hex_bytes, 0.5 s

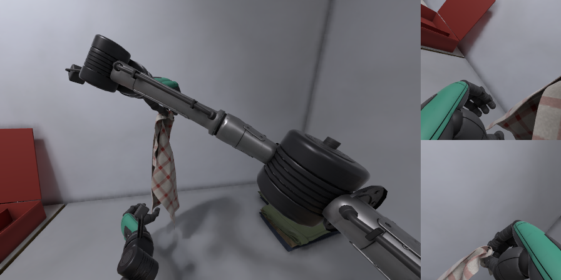R -128 63 463, 14 81 57, 20 -58 79, 0, tips 16 47 121, 20 61 127, 2 57 126, -13 50 122, -27 51 109. L -199 390 442, 21 27 94, 98 -1 -22, 38, tips 15 -20 124, 21 -74 125, 4 -73 125, -12 -74 122, -28 -76 109. Base. Head -8 8. Camera 546, 1 30 95, 100 -2 0

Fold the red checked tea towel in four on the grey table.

800800800800800800FFF8008008008008008008008008008008008008008008007F47D98B48008008009A7800800800800800800800800800800800800800800800800800800800800
